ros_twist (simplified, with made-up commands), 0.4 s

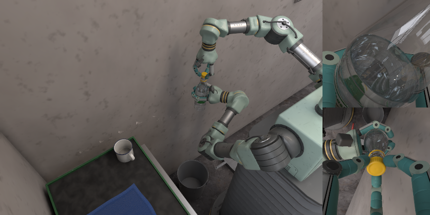R 530 72 265, 1 2 -100, 99 -13 1, 26, tips 0 -19 146, 17 11 146, -20 12 146. L 575 86 122, 87 46 -16, 36 -38 85, 13, tips 0 13 141, 17 -8 140, -10 -4 140. Camera -119 718 1041, 57 -34 -75, -56 -83 -4

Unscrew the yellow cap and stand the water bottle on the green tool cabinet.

right_twist: {linear: {x: -0.007, y: 0.010, z: 0.078}, angular: {x: 0.17, y: 0.15, z: -0.04}}
right_gripper: {position: 0.011}
right_thumb: {thumb_x: 0.000, thumb_y: 0.000, thumb_z: 0.000}
right_index: {index_x: -0.001, index_y: -0.003, index_z: 0.000}
right_middle: {middle_x: 0.000, middle_y: 0.000, middle_z: 0.000}
left_twist: {linear: {x: -0.001, y: 0.105, z: 0.018}, angular: {x: 0.01, y: 0.00, z: 0.13}}
left_gripper: {position: 0.000}
left_thumb: {thumb_x: 0.000, thumb_y: 0.002, thumb_z: 0.003}
left_index: {index_x: 0.004, index_y: -0.002, index_z: 0.004}
left_middle: {middle_x: -0.003, middle_y: -0.001, middle_z: 0.001}
